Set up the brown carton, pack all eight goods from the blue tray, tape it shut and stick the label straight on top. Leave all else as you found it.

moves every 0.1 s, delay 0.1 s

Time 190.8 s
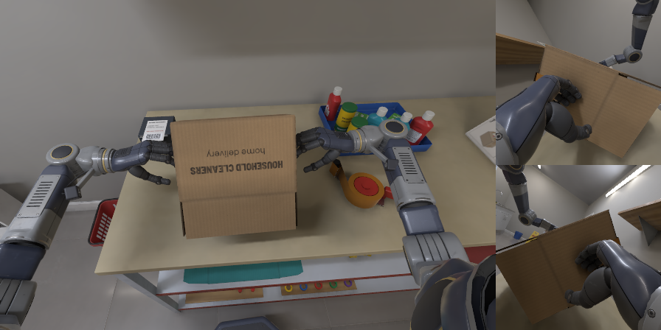C550 R534616350427566483432427505053t515513624i521581625m504580625r488580621l472583609e588612286 L451616341575566498435574481053t515487624i521419625m504419625r487419622l472417609e396607265 E493550

R485501492482500503500 L495500492484499494500e500501498
R484501491483501503500 L495500492484499493500m500489501e501502496
R484501491483501503500 L495501492483498493500
R484501491482501504500 L495501492483498493500i499497500
R483501491482502504500i500501501 L494501492484497493500
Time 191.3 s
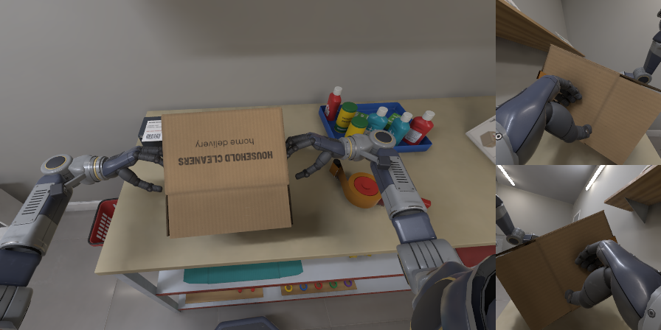C550 R528615347422552465438428532052t515513624i521580625m504580625r488580621l472583609e586615283 L446616337584552482446572456052t515487624i521421625m504418625r487419622l472417609e396608262 E493550

R483501490483503503500 L495500492484497493500m500490501
R484500490483503503500m500513502 L496500491483497493500i500496501m500491502
R484500490482503503500 L496500491483497494500i500495501e499504487
R484500491482503502500m500512502 L496500491484496494500e499504485
R484500491483503502500i501503500 L497499492484496494500i501494500m500492502
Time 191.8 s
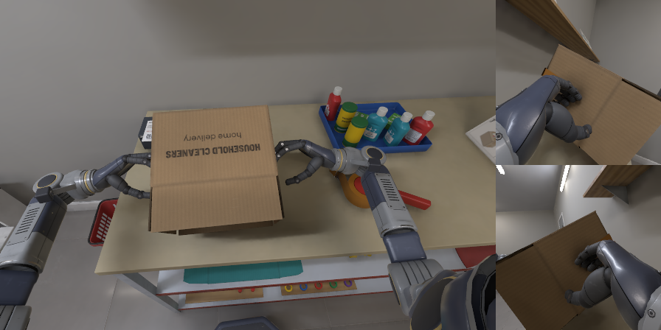C550 R521615343416533458447439559052t515513624i521579626m504582625r488580621l472583609e581622275 L441615334591533476460561431052t515487624i520422626m504418625r487419622l472417609e396612255 E493550

R485500491483503502500m501511502 L498499492483496495500i501494500
R485499491483503501500e494507485 L498499493483497496500i501493500m499493502
R486499491483502500500i501503500 L499498493483498496500m499494501
R487499492483502500500m500510502 L500498493483498497500
R487498492483502499500 L500498494483497497500m499495501e497500486
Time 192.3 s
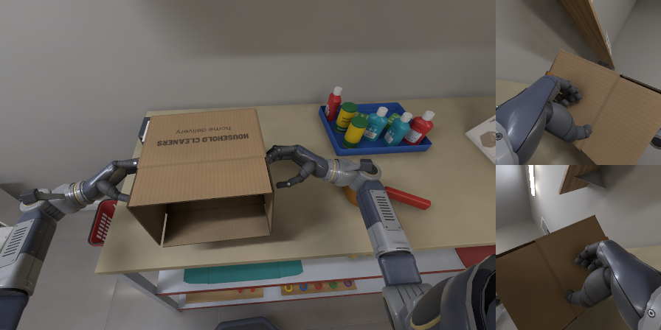C550 R516614340411516458455460580054t515513624i521580625m504582625r488580621l472583609e577626266 L436614331596515478473540412053t515487624i521420625m504417626r487419622l472417609e397615246 E493550

R487498493483502499500 L501498495483497497500m499496501
R488498493483502499500i500501500m500508502 L502497495483498497500m499497501
R490497494483502499500m500508503 L504497496483498498500m499498501
R491497494483502499500 L505497497483498498500
R492499495483502499500m501507503 L506498497483498498500m500499501e495495489
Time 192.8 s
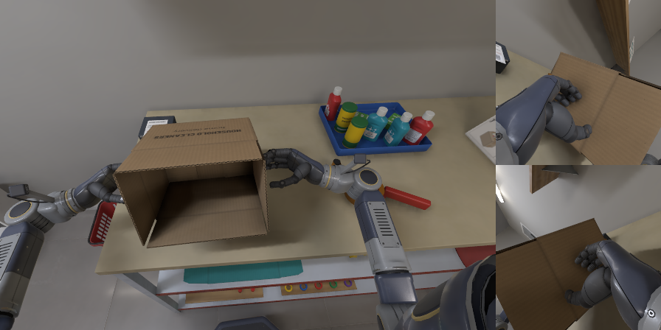C550 R512612339408505462461486591054t515513624i521581625m504583625r488580621l472583609e573629259 L434612330598504483482514403054t515487624i521419625m504417626r487419622l472417609e396615238 E493550

R492500496483502499500i500499500 L507500497483498499500e493493490
R493503496483502498500m501507502 L507503498483498499500m500499501e494493492
R493506496483501498500e501500496 L508505499483498499500i500496500m500499500e494494494
R494507497483500499500e505499500 L508506499483499499500m499500500e492492497
R494507498483500499500 L508507500483501498500i500497500e490490501
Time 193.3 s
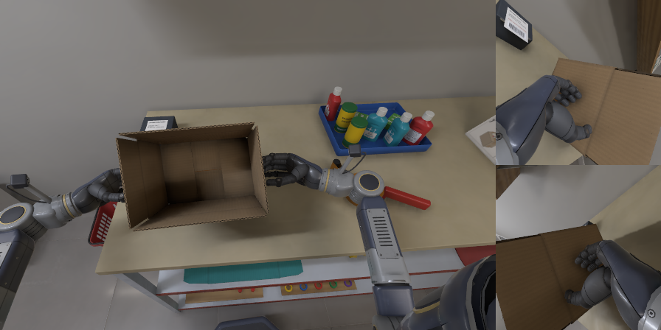C550 R511613339405497470469518594054t515513624i521581625m504582626r488580621l472583609e570631254 L434613330600496492491483402054t515487624i521418625m504418626r487419622l472417609e394612232 E493550

R494507499483500498500m501506502 L507507500483501498500i500498500
R494508499483499498500 L507508500483501499500m500501500
R494509499483499499500 L507508501483501499500i500499501
R495510500483499499500m501505501 L508509501483501498500i500499501m501500500
R494511500483499498500m501504501 L507510501483501498500i500499501m501500500
